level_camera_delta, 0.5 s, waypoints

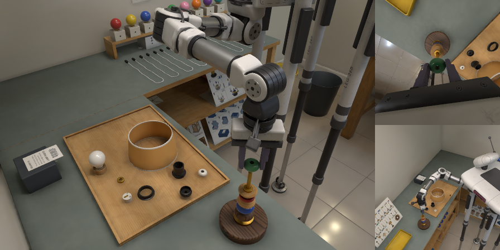R 144 514 504, 0 100 -1, -100 0 9, 38. Base. Camera 762, -2 61 79, 100 3 0

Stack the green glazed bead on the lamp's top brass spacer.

R500556500500500499494 B500500500
